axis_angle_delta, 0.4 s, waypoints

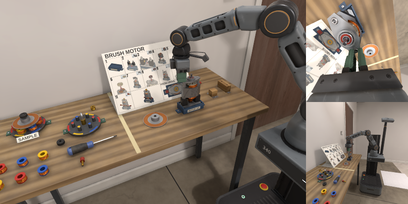R 351 -415 174, -1 1 -100, 33 94 1, 9. Base. Camera 777 345 634, -29 -78 -56, -92 39 -6

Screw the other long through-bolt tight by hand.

position: -0.4 -0.7 0.0; rotation: 0.00 0.01 -1.00 31.4; gripper: 0.0
base: 0.0 0.0 0.0
